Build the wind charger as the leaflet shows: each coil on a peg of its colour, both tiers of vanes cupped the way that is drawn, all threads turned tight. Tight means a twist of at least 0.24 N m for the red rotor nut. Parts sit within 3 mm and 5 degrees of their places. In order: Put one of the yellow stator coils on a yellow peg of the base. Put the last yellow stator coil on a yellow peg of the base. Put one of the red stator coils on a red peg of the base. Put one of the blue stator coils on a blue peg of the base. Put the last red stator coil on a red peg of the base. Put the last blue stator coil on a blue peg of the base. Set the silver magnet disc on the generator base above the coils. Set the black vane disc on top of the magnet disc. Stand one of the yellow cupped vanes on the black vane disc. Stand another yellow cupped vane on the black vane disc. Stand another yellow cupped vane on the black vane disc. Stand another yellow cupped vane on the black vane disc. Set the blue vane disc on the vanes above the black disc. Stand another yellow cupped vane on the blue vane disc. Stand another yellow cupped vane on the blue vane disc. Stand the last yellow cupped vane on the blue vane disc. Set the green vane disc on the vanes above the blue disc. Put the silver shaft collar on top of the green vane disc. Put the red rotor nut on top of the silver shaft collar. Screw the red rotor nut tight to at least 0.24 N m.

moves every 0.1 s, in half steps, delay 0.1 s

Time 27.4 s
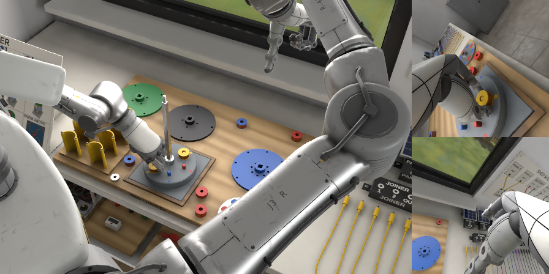C546 R541653459500600500580500560071t509490633i517608636m507547581r489543572e548613361 L463754471519597518424502565014t515471634i516429635m507452568r489453560e359665482

Lt500477493
L499500496t500481494i503518494
Lt500492498i501508498
L499498496t500501500i500499500
hold
Lt500501500
Lt500501500i501500500
Lt499502500i500499500
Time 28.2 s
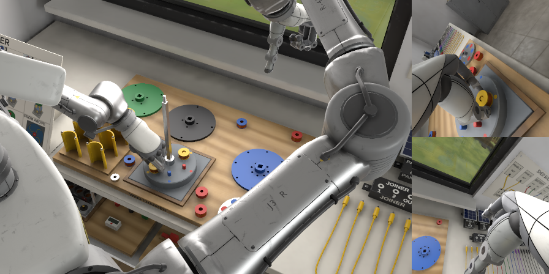C546 R541653459500600500580500560071t509490633i517608636m507547581r489543572e548613361 L463754471519597518424502565017t515472634i516427635m507452568r489453560e359665482

Lt499506500i500494500m500501502r500501502
L500496496t499508500i500492500m500501506r500503506
L502480493t499508500i500495500m499502508r500503507
L507464489501498502500t499503500m499501508r500502507
L524458467499488503500t500499500m499500506r500501505
